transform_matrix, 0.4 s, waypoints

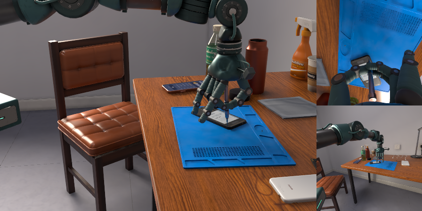R 677 474 62, 4 2 -100, -56 -82 -4, 0, tips 0 -11 129, 35 89 140, 12 0 127, -12 12 133, -35 78 145. Camera 1051 -299 404, -57 73 -37, 79 61 -1
matrix: 0.824 -0.565 0.043 0.677 -0.566 -0.824 0.019 0.474 0.025 -0.040 -0.999 0.062; gripper: 0.000; thumb: 0.000 -0.011 0.129; index: 0.035 0.089 0.140; middle: 0.012 0.000 0.127; ring: -0.012 0.012 0.133; little: -0.035 0.078 0.145

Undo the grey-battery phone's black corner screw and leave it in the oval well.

matrix: 0.994 0.085 0.068 0.679 0.084 -0.996 0.012 0.478 0.068 -0.007 -0.998 0.062; gripper: 0.001; thumb: 0.000 0.001 0.122; index: 0.035 0.088 0.140; middle: 0.012 -0.003 0.125; ring: -0.012 -0.007 0.120
